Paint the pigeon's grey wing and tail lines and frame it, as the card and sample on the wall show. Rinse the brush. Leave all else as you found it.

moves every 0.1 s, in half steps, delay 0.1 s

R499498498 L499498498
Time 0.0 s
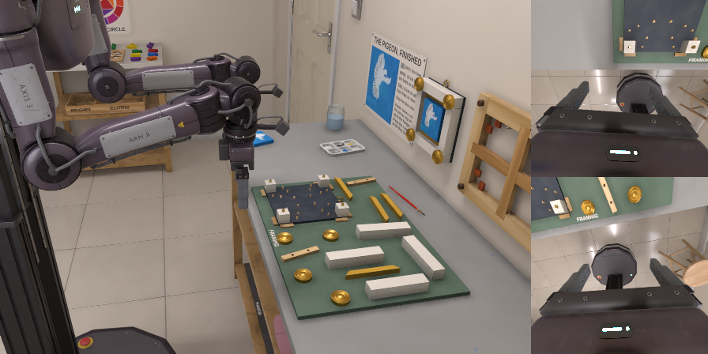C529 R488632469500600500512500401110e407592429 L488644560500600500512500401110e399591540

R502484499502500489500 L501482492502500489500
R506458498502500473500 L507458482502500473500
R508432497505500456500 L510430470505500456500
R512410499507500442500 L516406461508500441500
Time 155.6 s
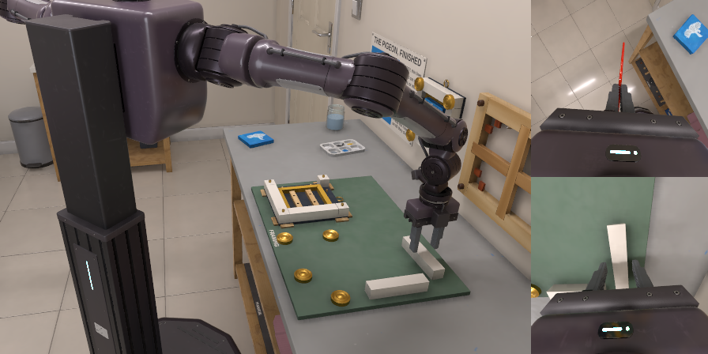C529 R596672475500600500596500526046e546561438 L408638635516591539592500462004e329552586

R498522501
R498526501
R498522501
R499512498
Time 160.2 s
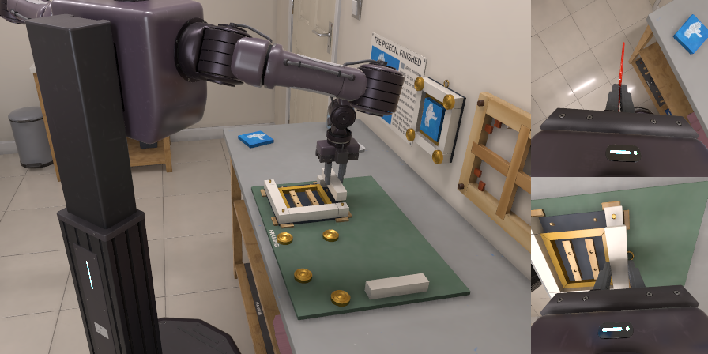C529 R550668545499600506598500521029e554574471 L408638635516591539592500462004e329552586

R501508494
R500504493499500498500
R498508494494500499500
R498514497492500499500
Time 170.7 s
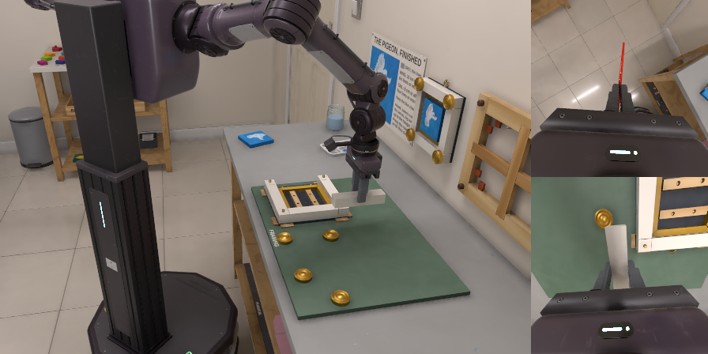C529 R562658509500600500480500598029e512540481 L397638697516591539592500461004e318552649

hold
hold
hold
hold
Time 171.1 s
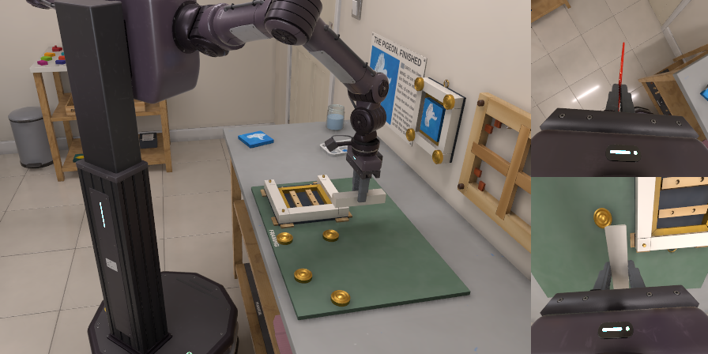C529 R562658510500600500480500598029e513540481 L397638698516591539592500461004e319551650

hold
hold
R482500523
R463502548
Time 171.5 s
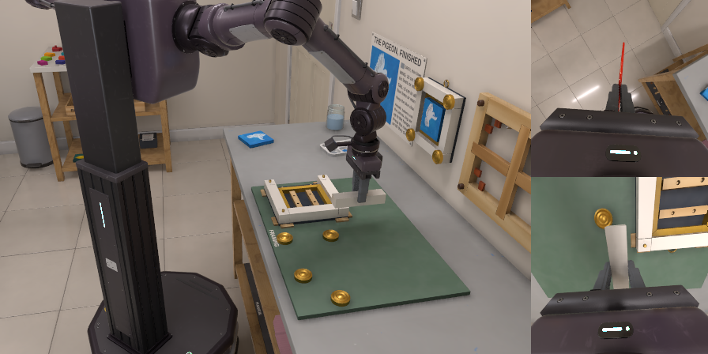C529 R561658510500600500480500598029e513540481 L397638698516591539592500461004e318551650

R447504570500500503500
R437506582
R433508590500500503500
R431508592501500504500e530530517
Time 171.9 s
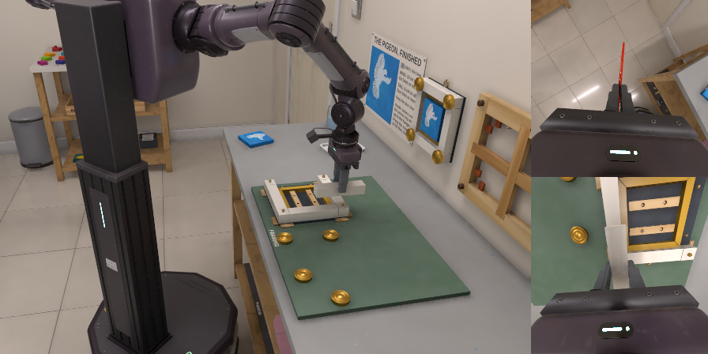C529 R548660530498600499480500598029e516543483 L397638698516591539592500461004e318551650

R429508593499500506500e538540524
R431508592
R433506590500498503500
R437506582
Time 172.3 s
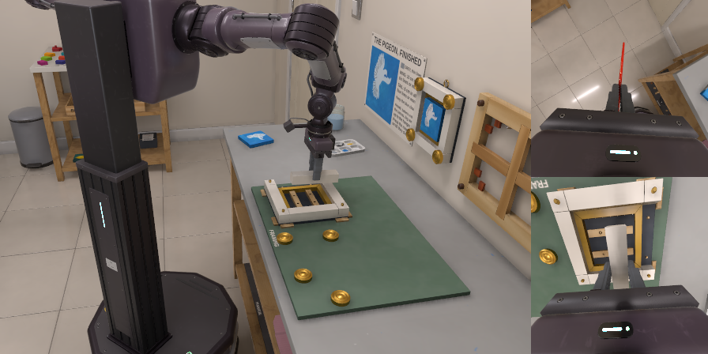C529 R534662548496600499480500598029e523549488 L397638698516591539592500461004e318552650

R449506566500500503500
R465504546
R481500522501500502500
R494498505
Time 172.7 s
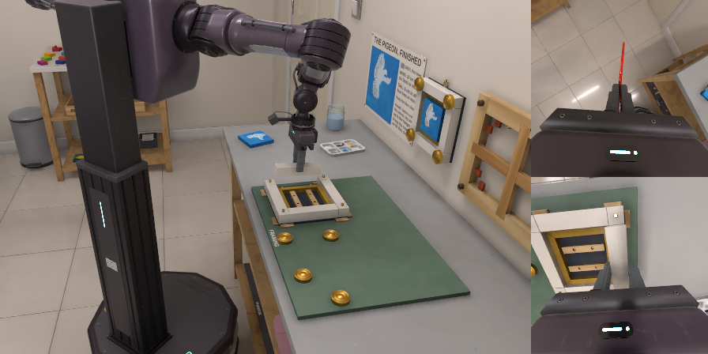C529 R525663561494600499479500598029e531558497 L397638698516591539592500461004e318552650

hold
hold
hold
hold
R500500497
